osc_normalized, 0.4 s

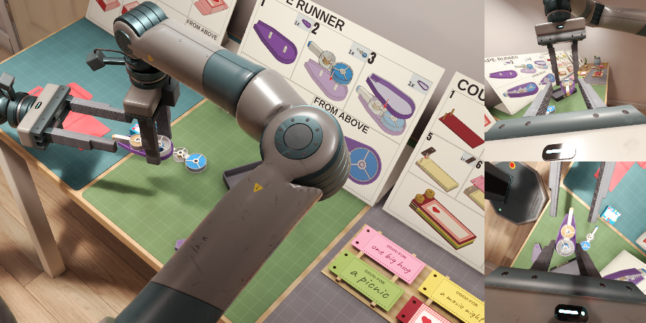R 533 21 148, 1 -1 -100, 93 36 1, 51. L 509 97 161, 36 -93 0, -93 -36 1, 66. Base. Camera -16 -537 999, 54 37 -76, 58 -81 2

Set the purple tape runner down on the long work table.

[-0.011, -0.136, -0.466, 0.003, 0.007, 0.051, 0.29, -0.073, 0.332, 0.004, 0.306, 0.114, -0.069, -0.03, 0.000, 0.000, 0.000]
